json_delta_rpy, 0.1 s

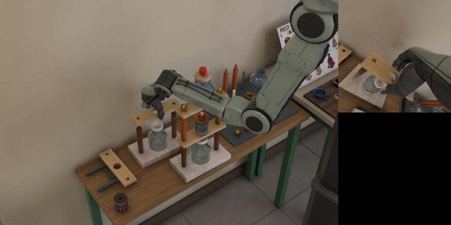R 635 60 216, -5 -13 -99, 97 -24 -1, 50, tips 19 22 149, 31 91 150, 8 91 150, -13 52 67. Base. Camera -410 994 1509, 53 -51 -68, -71 -71 -2

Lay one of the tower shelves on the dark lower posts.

{"arm": {"position": {"x": -0.2, "y": 0.9, "z": -0.8}, "rotation": {"roll": -0.3, "pitch": -0.2, "yaw": 0.2}, "grip": 0.31}}
